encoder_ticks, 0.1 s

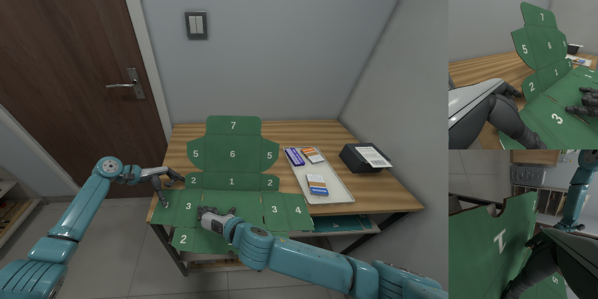R joints 34 25 -71 111 -13 -47 -15, 459 13 11, 82 -7 -56, 8 100 0, 71, tips 15 -12 123, 15 105 124, 6 43 75. L joints 38 23 -16 74 74 -75 -7, 530 162 23, -36 -57 -74, -89 46 8, 72, tips 15 12 123, 16 -105 124, 6 -44 78. Torso joints 269. Base. Head -2 42. Camera 165 -3 550, 74 -3 -67, -4 -100 0
2437,2330,1235,3315,1895,1513,1874,71,15,-12,123,15,105,124,6,43,75,2475,2315,1871,2890,2887,1191,1970,72,15,12,123,16,-105,124,6,-44,78,269,0,0,2048,2022,2529

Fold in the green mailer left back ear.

2429,2329,1236,3293,1893,1527,1886,56,33,-3,125,20,98,127,6,43,74,2478,2314,1870,2885,2887,1190,1969,71,15,12,123,16,-106,124,6,-43,74,268,0,0,2048,2022,2528
